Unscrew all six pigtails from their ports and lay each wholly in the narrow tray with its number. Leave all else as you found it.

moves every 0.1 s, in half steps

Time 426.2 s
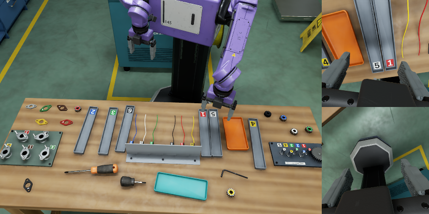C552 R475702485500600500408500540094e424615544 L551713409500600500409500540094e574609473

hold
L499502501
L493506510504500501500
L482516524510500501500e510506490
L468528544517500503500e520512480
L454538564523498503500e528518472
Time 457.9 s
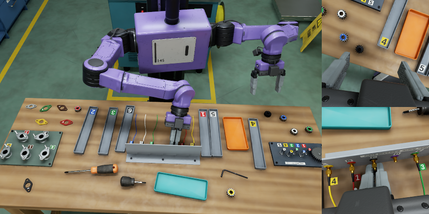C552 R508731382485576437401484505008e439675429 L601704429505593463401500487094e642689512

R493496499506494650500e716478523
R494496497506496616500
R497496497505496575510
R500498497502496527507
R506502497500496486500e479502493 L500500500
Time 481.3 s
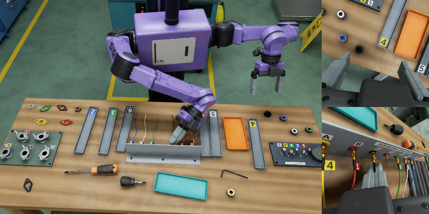C552 R507731386440550437434425502003e463670432 L601704429505593463401500488094e642689512

hold
R503500506
R501500501503500500512
hold
hold
hold
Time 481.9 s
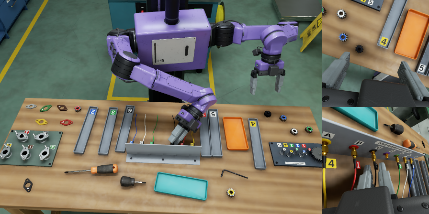C552 R507731386440550437435424502015e463671433 L601704430505593463401500488094e642689512

R499502496500502497500
R500502497500500492500
R500500497499500482500e472506492
R501500493498500462500
R503500486498500439500e407522481
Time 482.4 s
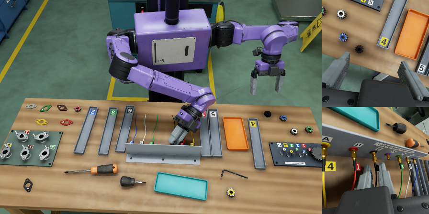C552 R507731385444555437429430502015e460671431 L601704429505593463401500488094e642689512

R504502482497500410500e364538481
R506502480495500388500e333552489
R507500484495500377500e316570504
R507498487495500377500e322576521
R507496493495500397500e354572527
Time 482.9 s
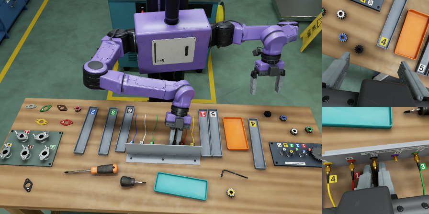C552 R508732382491577436400491503015e431681430 L601704429505593463401500488094e642689512

R504496496495500422500
R504498499497500449500
R503500500498500473485
R501500501500500503500
R497498500502500533500
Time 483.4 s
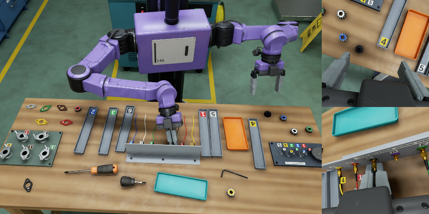C552 R509732382517574435403525503008e417688433 L601704429505593463401500488094e642689512

R494498500502500572500e597448473
R492498500503498605500
R490498499503498624500e677432478
R492498497505496629500e685446492
R494496497505496609500e657468504
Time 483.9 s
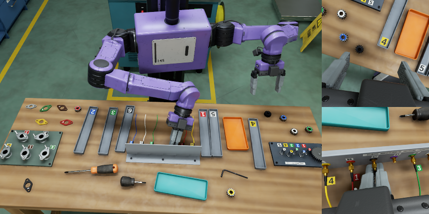C552 R508732382469571437407464504008e443676429 L601704429505593463401500487094e642689512

R496496496505496583500
R497498497502496552500
R500498497502496530512
R500500497500498514500
R501500499 L500500500
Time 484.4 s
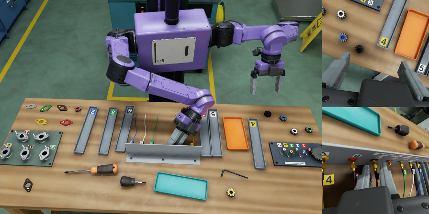C552 R507731382445556438427431503020e459674431 L601704429505593463401500488094e642689512

hold
hold
hold
R500500503
R500500514
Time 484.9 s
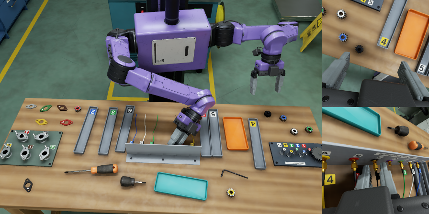C552 R507731382445555437428431502020e459674431 L601704429505593463401500488094e642689512

R499500524
R500500525
R500500520
hold
R500500506500500500480
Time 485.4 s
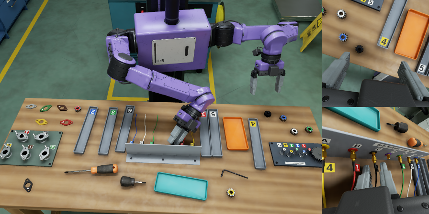C552 R507731385445555437428431502020e460671431 L601704429505593463401500488094e642689512

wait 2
R501500501
hold
R501500504
R503500508e499502499
hold
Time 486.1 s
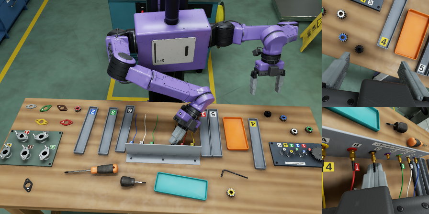C552 R507731386445555437428430503003e460671431 L601704429505593463401500488094e642689512

hold
hold
hold
R501500510501500504500
R501500510501500507500
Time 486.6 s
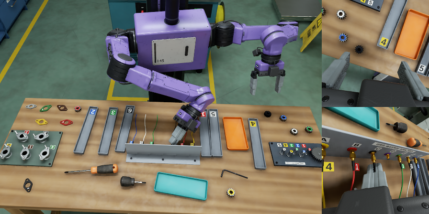C552 R507731386444554437429430503003e459671431 L601704429505593463401500488094e642689512

R501498510501500513500
R503498511503500514500
R503498511501500513500
hold
hold
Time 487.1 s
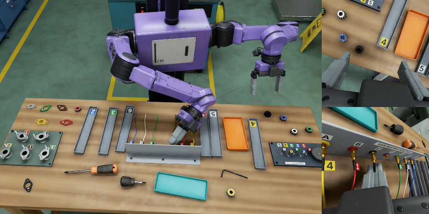C552 R507731386440550437434425503003e463671432 L601704429505593463401500488094e642689512

hold
hold
R503500506
R501500501503500500512
L500498503
hold
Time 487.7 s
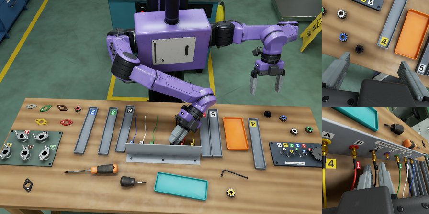C552 R507731386440550437435424502015e463671432 L601704430505593463401500488094e642689512

hold
hold
R500500497500500492500
R500500497499500482500e472508492
R503500492497500460500
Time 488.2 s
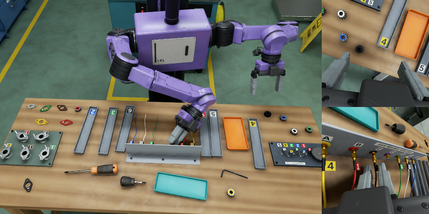C552 R507731386443553437431428502015e462671432 L601704429505593463401500488094e642689512

R503502486497500438500e408522482
R504502482497500410500e366536482
R506502480498500388500e333556489
R507500484495500377500e315568505
R507498487495500377500e325576521
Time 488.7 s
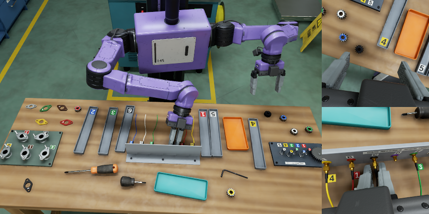C552 R508732382485576437402483503015e438678429 L601704429505593463401500488094e642689512

R507496493495500397500e353570529
R506496497495500422500
R503498500498500451500
R503500500500500475485
R500500500500498503500
